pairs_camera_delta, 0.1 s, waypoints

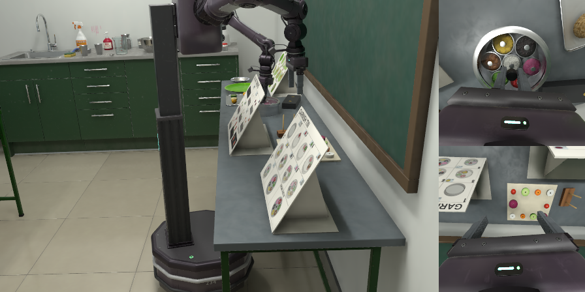R 291 -224 1629, 6 94 35, -10 -34 93, 110. L 247 -273 2374, -3 92 39, 47 -33 82, 23. Base. Camera 684, -4 -93 -35

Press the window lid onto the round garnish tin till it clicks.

R: position x=+0 y=+0 z=+0 rotation rx=+0.1 ry=-0.3 rz=+0.0 | L: position x=-5 y=+0 z=+3 rotation rx=+0.0 ry=+0.1 rz=-0.2 grip=-23 | base forward=+0 left=+0 turn_left=+0.0
